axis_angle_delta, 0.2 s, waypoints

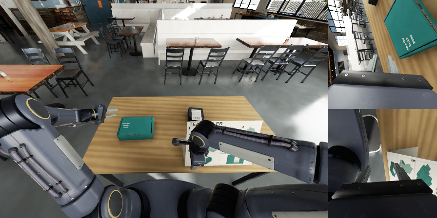R 242 -131 212, 0 -1 -100, 100 -4 0, 70. L 542 328 207, 63 -57 -53, -39 35 -85, 30. Base. Head 0 46. Camera 53 2 745, 69 0 -72, 0 -100 0

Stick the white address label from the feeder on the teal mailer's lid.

right position: 0.0 0.0 0.0
left position: 0.0 0.0 0.0
base: -1.0 -5.2 -1.7
head: 0.1 0.0
